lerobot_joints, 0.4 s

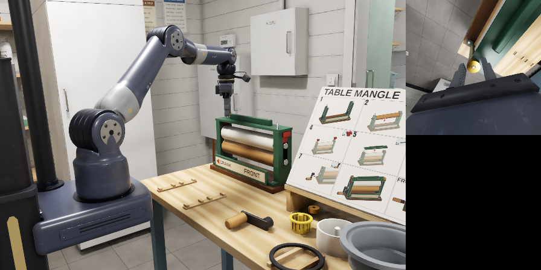R joints -18 55 38 0 87 -118, 646 195 227, 0 0 -100, -69 -73 0, 38. Torso joints 514. Base. Camera -180 -878 430, 53 82 -21, 83 -55 -5
{"j1.pos": -18.3, "j2.pos": 55.4, "j3.pos": 37.9, "j4.pos": 0.1, "j5.pos": 86.8, "j6.pos": -118.3, "grip.pos": 35, "t1.pos": 514.0, "forward.pos": 0.0, "left.pos": 0.0, "turn_left.pos": 0.0}

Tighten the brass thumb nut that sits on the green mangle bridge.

{"j1.pos": -18.3, "j2.pos": 55.4, "j3.pos": 37.9, "j4.pos": 0.0, "j5.pos": 86.8, "j6.pos": -164.8, "grip.pos": 19, "t1.pos": 514.0, "forward.pos": 0.0, "left.pos": 0.1, "turn_left.pos": 0.0}
